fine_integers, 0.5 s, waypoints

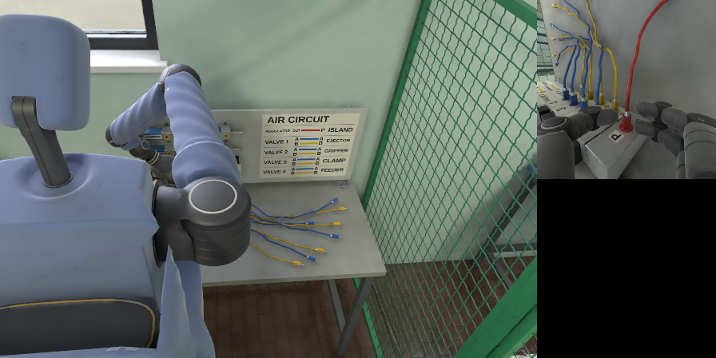R 843 -102 110, 10 -60 -79, 2 80 -61, 23, tips 0 -23 159, 15 22 160, -15 22 160. Base. Camera -428 -253 1289, 73 -11 -68, -11 -99 5
84287,-10244,11019,-169,28830,-9741,2262,0,-2324,15864,1517,2203,15950,-1517,2172,16041,0,0,0

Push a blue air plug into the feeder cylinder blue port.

82269,-15357,15389,1361,29388,-8843,2254,0,-2314,15866,1517,2292,15939,-1517,2192,16055,-2,-11,-9
